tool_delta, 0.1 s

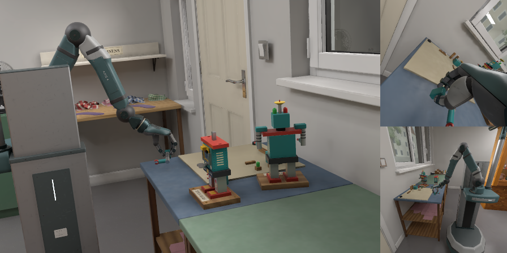R -134 494 1747, 20 98 1, 98 -20 -2, 17, tips 15 29 124, 24 61 125, 7 62 125. Base. Camera 557, -2 22 98, 100 8 0

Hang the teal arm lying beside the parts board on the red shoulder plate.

R547492478497509498485t502516496i499492498m499493497 B500500500
